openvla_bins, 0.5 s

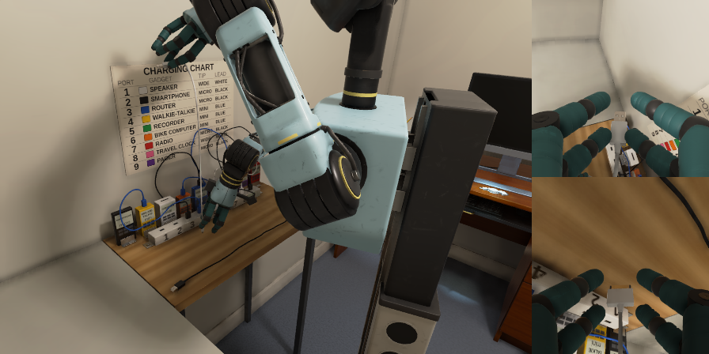R -159 127 919, -45 83 34, 8 42 -90, 27, tips 19 -22 131, 19 22 131, -19 22 131, -19 -22 131. L -216 -264 703, -76 65 0, -48 -56 68, 16, tips 19 16 131, 19 -16 131, -19 -16 131, -19 12 130. Base. Camera 579, 5 -91 -42

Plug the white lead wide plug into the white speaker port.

128 128 128 128 128 128 63 128 128 128 128 128 128 128 121 128 128 136 128 128 128 128 128 128 128 37 128 128 128 128 128 128 128 128 128 128 128 128 128 128 128
